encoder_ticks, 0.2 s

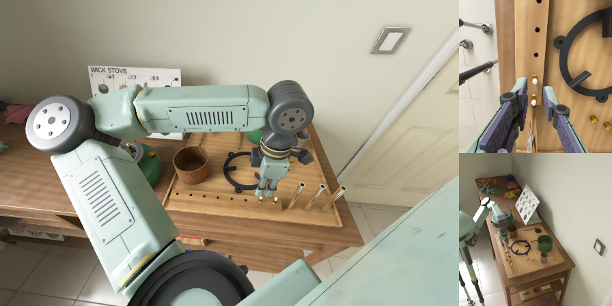R joints -21 110 64 135 59 93 1, 398 -237 120, 1 0 -100, 86 -52 1, 22. Torso joints 606. Base. Head -28 46. Camera 227 -38 507, 61 -33 -72, -47 -88 0
1812,3295,2779,3590,2714,3105,2061,22,606,0,0,2048,1730,2572

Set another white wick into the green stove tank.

1815,3283,2817,3611,2748,3081,2052,22,606,0,0,2048,1730,2572
